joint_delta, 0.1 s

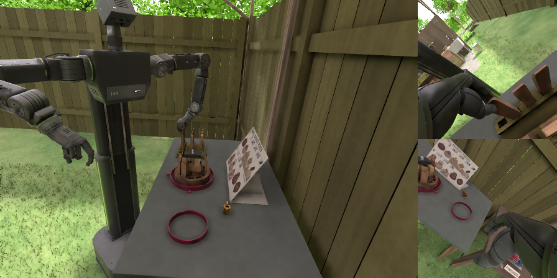R joints 93 90 -104 118 95 -44 -16, 433 -329 370, 0 0 -100, 76 65 1, 50, tips 13 8 105, 20 70 105, 5 71 105, -8 33 55, -17 32 50. L joints -19 102 -65 116 116 -32 -154, 35 415 169, 0 1 -100, 74 68 1, 4, tips 13 -29 105, 20 -46 106, 6 -46 106, -9 -34 51, -18 -33 46. Torso joints 924. Base. Camera 1120 -489 715, -62 68 -39, 72 69 5

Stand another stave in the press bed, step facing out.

R500500500500500500500499t500500500i500500500m500500500r500500500l499500499 L515518527557522506588496t501492497i499504498m499503498r500500500l500500500 B500500500
